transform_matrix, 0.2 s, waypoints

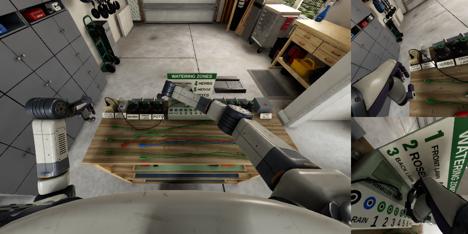R 663 -89 972, -12 -54 -83, 98 -21 -1, 10, tips 18 29 107, 18 65 108, 6 43 74, -10 40 66, -21 39 59. L 481 409 1049, 4 -10 -99, -93 -37 0, 10, tips 17 -29 107, 17 -65 108, 6 -43 74, -10 -40 66, -22 -39 60. Base. Head 0 53. Camera 124 0 1523, 60 0 -80, 0 -100 0
right matrix: 0.172 0.978 -0.120 0.663 0.815 -0.210 -0.540 -0.089 -0.553 -0.005 -0.833 0.972; gripper: 0.010; thumb: 0.018 0.029 0.107; index: 0.018 0.065 0.108; middle: 0.006 0.043 0.074; ring: -0.010 0.040 0.066; little: -0.021 0.039 0.059
left matrix: 0.363 -0.931 0.041 0.481 -0.925 -0.365 -0.102 0.409 0.110 -0.001 -0.994 1.049; gripper: 0.010; thumb: 0.017 -0.029 0.107; index: 0.017 -0.065 0.108; middle: 0.006 -0.043 0.074; ring: -0.010 -0.040 0.066; little: -0.022 -0.039 0.060
base: 0.000 0.000 0.000
head: -0.001 0.926

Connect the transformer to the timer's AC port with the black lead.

right matrix: 0.172 0.978 -0.119 0.663 0.815 -0.209 -0.540 -0.088 -0.553 -0.005 -0.833 0.971; thumb: 0.018 0.029 0.106; index: 0.017 0.065 0.107; little: -0.021 0.039 0.060
left matrix: 0.363 -0.931 0.040 0.481 -0.925 -0.365 -0.102 0.409 0.110 0.000 -0.994 1.049; gripper: 0.011; thumb: 0.018 -0.029 0.107; index: 0.017 -0.065 0.107; little: -0.021 -0.039 0.059
